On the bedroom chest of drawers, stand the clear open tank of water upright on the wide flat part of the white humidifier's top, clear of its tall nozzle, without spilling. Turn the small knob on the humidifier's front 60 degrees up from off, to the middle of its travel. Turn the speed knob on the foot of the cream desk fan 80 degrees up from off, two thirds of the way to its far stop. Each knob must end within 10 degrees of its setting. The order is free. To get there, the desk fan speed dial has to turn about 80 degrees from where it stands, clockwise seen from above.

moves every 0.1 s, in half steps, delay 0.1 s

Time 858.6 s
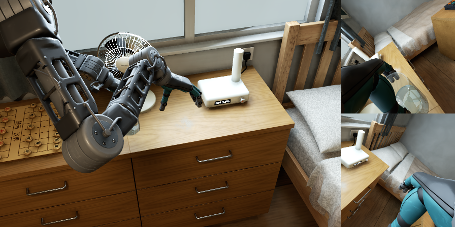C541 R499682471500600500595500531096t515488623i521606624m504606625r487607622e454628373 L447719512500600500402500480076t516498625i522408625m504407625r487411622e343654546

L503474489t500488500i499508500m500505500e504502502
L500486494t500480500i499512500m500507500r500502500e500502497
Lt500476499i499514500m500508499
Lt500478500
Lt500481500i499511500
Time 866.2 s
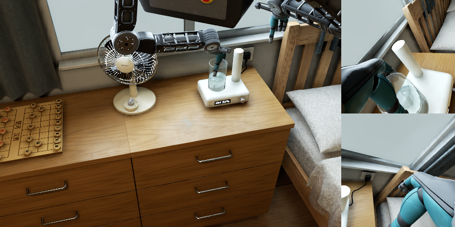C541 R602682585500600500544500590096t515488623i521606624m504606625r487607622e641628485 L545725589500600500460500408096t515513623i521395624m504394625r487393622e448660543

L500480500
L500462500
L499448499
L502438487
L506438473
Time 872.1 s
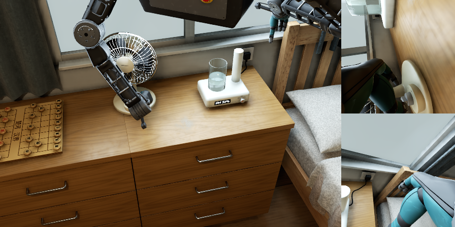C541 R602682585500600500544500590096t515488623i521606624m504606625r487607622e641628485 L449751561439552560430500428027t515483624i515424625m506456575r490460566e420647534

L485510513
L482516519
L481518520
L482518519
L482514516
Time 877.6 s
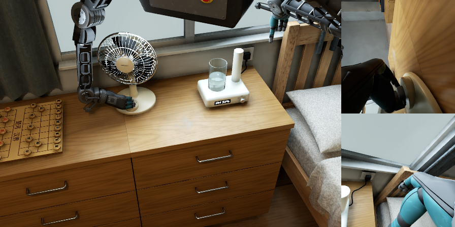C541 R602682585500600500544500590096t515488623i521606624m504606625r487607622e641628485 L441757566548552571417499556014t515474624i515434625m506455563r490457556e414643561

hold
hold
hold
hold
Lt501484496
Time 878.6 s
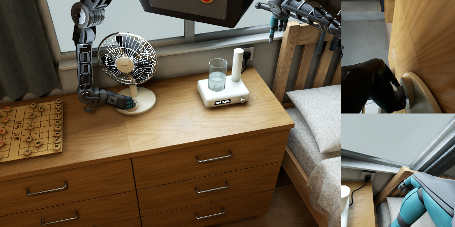C541 R602682585500600500544500590096t515488623i521606624m504606625r487607622e641628485 L441757566548552571417499556017t515475624i515432625m506455563r490457556e414643561

Lm500501507r500501505
Lt500503500m500502507r500501505
Lm500500506r500501505
Lm500500505r500501505
Lr500501504
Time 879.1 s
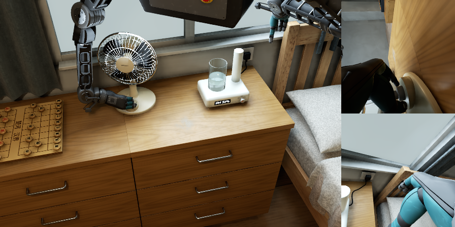C541 R602682585500600500544500590096t515488623i521606624m504606625r487607622e641628485 L441757566548552571417499556024t515481624i515426625m506457571r490459562e414643561

Lr500501503
hold
hold
hold
hold
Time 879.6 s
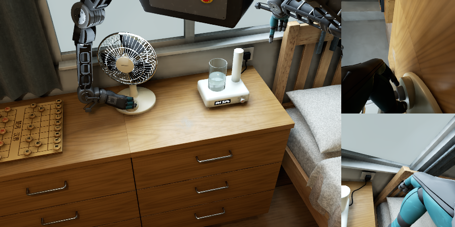C541 R602682585500600500544500590096t515488623i521606624m504606625r487607622e641628485 L441757566548552571417499556025t515481624i515426625m506457574r490460566e414643561

hold
hold
hold
hold
hold
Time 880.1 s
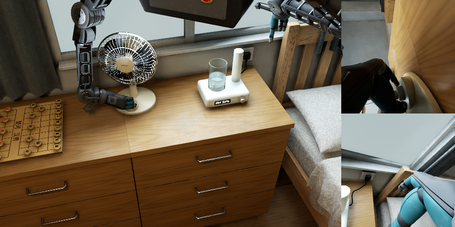C541 R602682585500600500544500590096t515488623i521606624m504606625r487607622e641628485 L441757566548552571417499556025t515481624i515426625m506457574r490460566e414643561

hold
hold
Ri499500500m500491500r500498500
Ri497500500m500470494r500475500
Ri495500500m501447474r501445484
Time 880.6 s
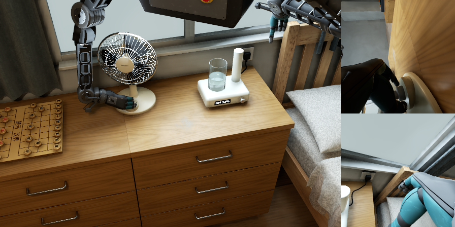C541 R602682585500600500544500590096t515488623i521606624m504601625r487605622e641628485 L441757566548552571417499556025t515481624i515426625m506457574r490460566e414643561

Ri495500500m502448453r502440459
Rm502468456r503460446
Rr502487462
Rm501499492r501498483
Rm500500498r500500495
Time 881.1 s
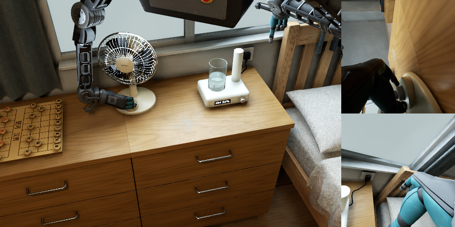C541 R602682585500600500544500590072t515488623i515605624m506544576r490540571e641628485 L441757566548552571417499556025t515481624i515426625m506457574r490460566e414643561

Rt500502501i500496501 Lt500503500i500497500
R494506497503502500500t500512502i500483502 L499498499
R488514492504506502500t500512501i500483501 L495494494i500497500
R471532480508510503500t500513501i500487501 L488486484m500500501
R456550472515516505500i500489500 L482480474
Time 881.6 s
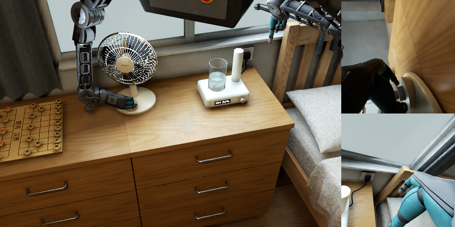C541 R601683584499600502545499589057t515495624i515591626m506544575r490540567e640629484 L441756566548552571417500556028t514483624i515423625m506457574r490460566e413642561

R444568462521522505500i500488500 L477474456
R437580457522526504500t500502498 L472470442
R440588460524530503500t500507499i500490500e434554465 L471468426499500499500
R445594466524530500500t500510500i500495500e426556472 L470468416
R456600472526532496500t500511500i500495500e420554480 L476472417
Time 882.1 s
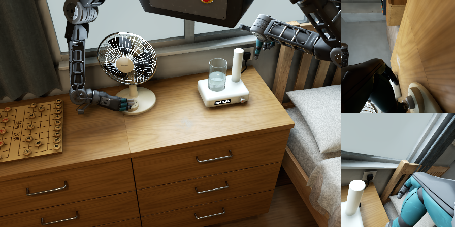C541 R587702575498598521565486575037t515507624i515574626m506544574r490540566e625643474 L434749552548552571417500556029t514484624i515422625m506457574r490460566e407637558

R462604475524532494500t500511500i500498500e413554490 L480478427
R467606478523532493500t500506500e409552501 L486484445
R467606478523532493500t500507499i501490498m500500499r500500498e406550512 L489490464
R467606478523532493500t500504500i500499500m500500499r500500499e402546523 L495494483
R466606480523532493500t500510498i500490498m500500499r500500499e396542537 L497498494
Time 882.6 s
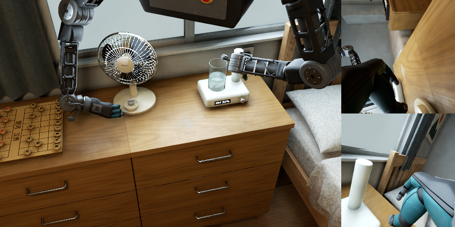C541 R578729570511591540581469549020t515520624i516567625m506544574r490541566e602655475 L431744537548552571417500556029t514484624i515422625m506457575r490460566e405637552

R471600483520530493500t500501500i499505501m500500501r500500501e398536549
R474588486519528494500m500500501
R481568488514522495500
R486544491509514498500
R495524494504506499500 L500500500
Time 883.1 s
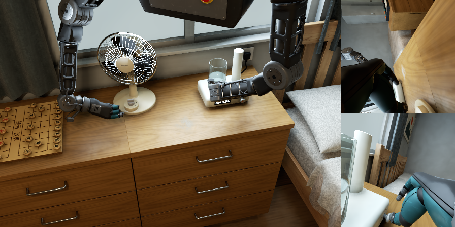C541 R572750567526583550588458523020t515523624i515571626m506544574r490540566e580661486 L430744537548552571417500556029t514484624i515422625m506457575r490460566e405637552

hold
hold
hold
R501500499
hold
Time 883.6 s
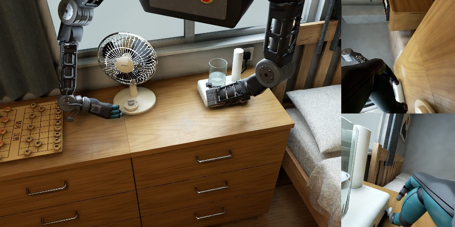C541 R571752566527582551588458522020t515522624i515571626m506544574r490541566e578662487 L430744537548552571417500556029t514484624i515422625m506457575r490460566e405637552

hold
hold
R501504501500502500500
R503508506
R504516510499502499500
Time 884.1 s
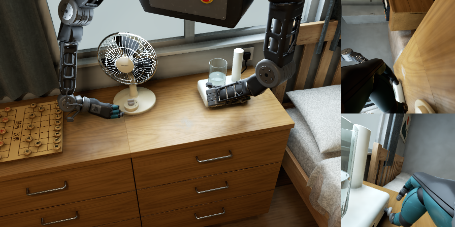C541 R572753566527582550588458521020t515522624i515571626m506544574r490541566e578662488 L430744537548552571417500556029t514484624i515422625m506457575r490460566e405637552

R509522513499502499500
R509526516500504500500
R509526513
R505520512499502501500
R505512506
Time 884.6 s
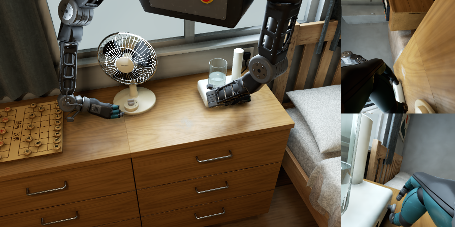C541 R573758569529582550588457519020t515522624i515571626m506544574r490541566e574662495 L430744537548552571417500556029t514484624i515422625m506457575r490460566e405637552

R503506503
hold
hold
hold
hold
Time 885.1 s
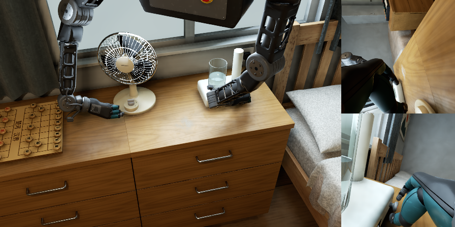C541 R574760570528582549589458519020t515522624i515571626m506544574r490541566e572662497 L430744537548552571417500556029t514484624i515422625m506457575r490460566e405637552

hold
R501500501t500506500i500494500
Rt500511500
Ri500494499
Rt499504500i500494500
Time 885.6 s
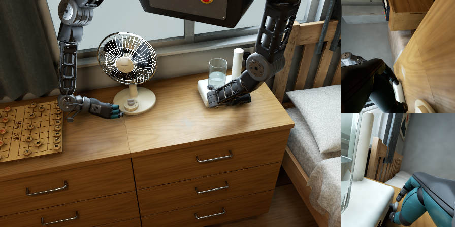C541 R574760570528582549589458519011t515529624i515566626m506544574r490541566e573662497 L430744537548552571417500556029t514484624i515422625m506457575r490460566e405637552

Rt500499500i500498500
R501500501t500504499i500494499m500500499r500500499
Rt501510497i501490497m500500497r500500497
Rt501507498i501494498
Rt500508498i501493498m500500497r500500497
